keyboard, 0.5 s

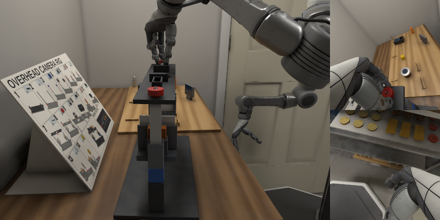R 426 621 1201, 52 78 -35, -81 58 9, 104, tips 9 -10 133, 25 112 135, 7 113 135, -11 113 131. L -6 112 772, 0 100 0, 50 0 -87, 18, tips 15 -31 134, 26 -67 136, 6 -65 135, -11 -46 60. Base. Camera 1177, 0 33 94, 100 0 0

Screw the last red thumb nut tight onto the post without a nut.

L> f1 e7 x15
